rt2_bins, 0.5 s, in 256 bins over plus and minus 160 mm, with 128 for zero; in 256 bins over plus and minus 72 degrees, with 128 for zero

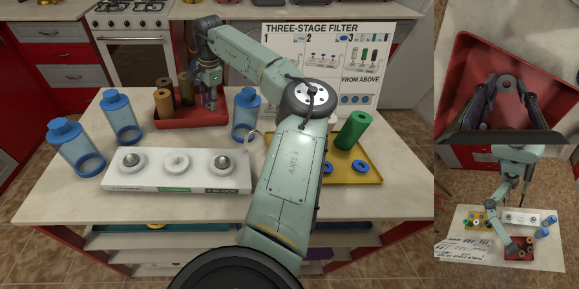R 826 177 25, 1 0 -100, -72 -69 0, 38. Base. Head 13 48. Camera 232 17 473, 65 15 -74, 22 -98 0

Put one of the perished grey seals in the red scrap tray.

0 128 127 130 128 128 128 141 128 128 128 128 128
